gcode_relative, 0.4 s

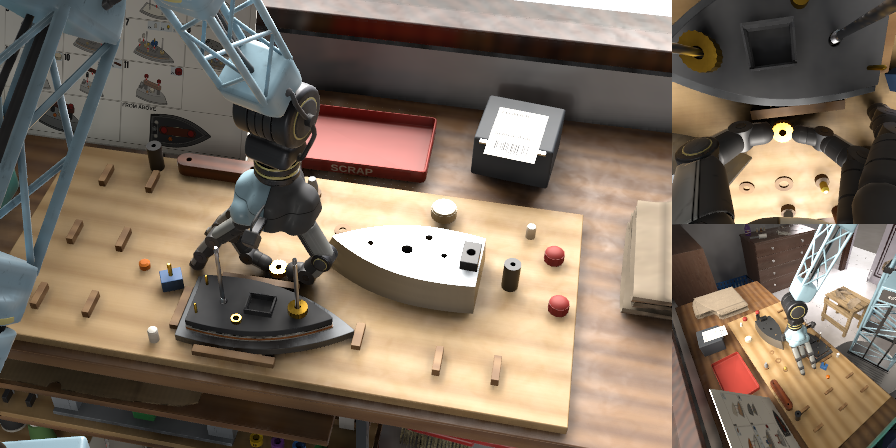R 582 -306 21, -5 5 -100, 44 90 2, 20, tips 0 -25 158, 30 109 168, 0 19 160, -30 116 164. Base. Camera -401 -324 1088, 71 -5 -71, -8 -100 -2

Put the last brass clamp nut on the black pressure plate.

G91 G1 X0.0 Y0.7 Z25.4 A0.0 B0.0 C0.0 S5.3
M100 (index) 0.0 -5.0 2.3
M100 (ring) 0.0 -4.6 3.4
